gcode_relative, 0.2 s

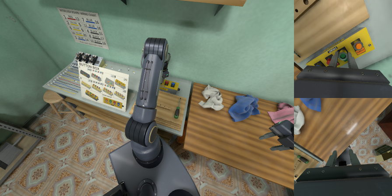R 523 -117 1037, 0 0 -100, -8 -100 0, 39. L 437 561 869, 0 0 -100, -5 100 0, 28. Base. Head 60 55. Camera 9 63 1532, 29 49 -82, 86 -50 0

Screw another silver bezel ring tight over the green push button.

T2 G91 G1 X-1.4 Y0.1 Z-0.3 A0.0 B0.0 C0.0 S0.0
